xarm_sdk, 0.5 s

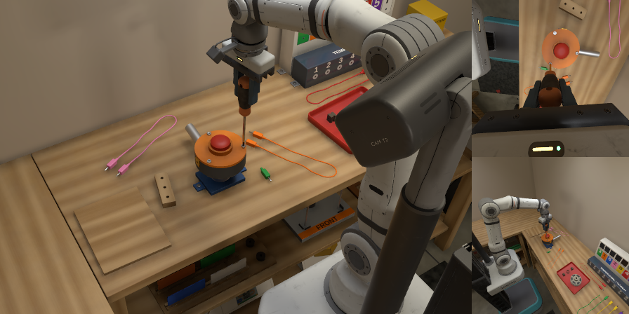R 480 28 1121, 1 0 -100, 97 22 1, 31. Base. Camera -334 593 1920, 59 -39 -71, -53 -84 2
arm.set_servo_cartesian([480.2, 28.0, 1121.0, 179.7, 0.3, 103.0])
arm.set_gripper_position(243)
base.move(0.0, 0.0, 0.0)

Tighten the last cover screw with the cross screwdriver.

arm.set_servo_cartesian([479.8, 27.9, 1117.7, 179.7, -0.1, 49.6])
arm.set_gripper_position(169)
base.move(0.1, -0.1, 0.0)
